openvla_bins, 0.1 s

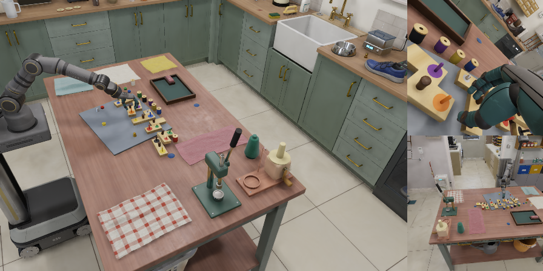R -395 -152 1705, 4 75 66, 97 -19 15, 30, tips 13 18 105, 20 60 105, 6 61 106. Base. Camera 1084, 4 -76 -65

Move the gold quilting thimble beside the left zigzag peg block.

132 140 115 128 132 129 95 128 128 128 128 128 128 128 128 128 128 128 128
